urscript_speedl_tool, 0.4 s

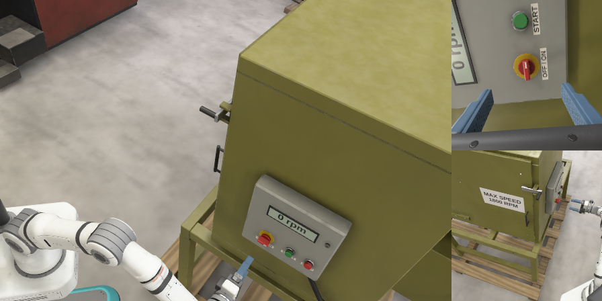R 192 1152 565, 55 -1 83, -2 100 2, 85. Camera 2291, 8 73 67, 99 -11 0

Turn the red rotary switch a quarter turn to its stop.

speedl(in_tool([0.000, 0.000, -0.005, 0.00, 0.00, 0.00]), a=5)
rq_move(58)
